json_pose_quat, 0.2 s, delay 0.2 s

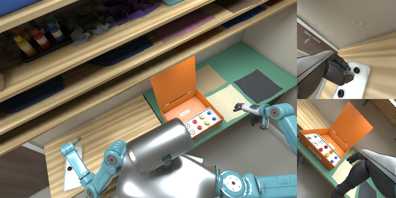R 471 -327 262, 0 0 -100, 63 78 0, 96, tips 15 -12 123, 21 106 124, 4 106 125. L 49 709 92, 0 1 -100, -3 -100 -1, 12, tips 16 -34 124, 21 -60 125, 4 -61 126. Base. Camera -56 -77 1178, 48 29 -83, 29 -94 -16
{"right": {"position": [0.471, -0.327, 0.262], "rotation": [0.002, -0.334, -0.943, -0.001], "gripper": 0.096, "thumb": [0.015, -0.012, 0.123], "index": [0.021, 0.106, 0.124], "middle": [0.004, 0.106, 0.125]}, "left": {"position": [0.049, 0.709, 0.092], "rotation": [0.003, -1.000, 0.014, 0.002], "gripper": 0.012, "thumb": [0.016, -0.034, 0.124], "index": [0.021, -0.060, 0.125], "middle": [0.004, -0.061, 0.126]}, "base": [0.000, 0.000, 0.000]}

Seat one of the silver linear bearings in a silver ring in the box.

{"right": {"position": [0.471, -0.327, 0.263], "rotation": [0.001, -0.335, -0.942, -0.002]}, "left": {"position": [0.133, 0.654, 0.097], "rotation": [-0.003, -0.998, 0.062, 0.001], "gripper": 0.000, "thumb": [0.017, -0.052, 0.117], "index": [0.020, -0.051, 0.121], "middle": [0.005, -0.052, 0.122]}}
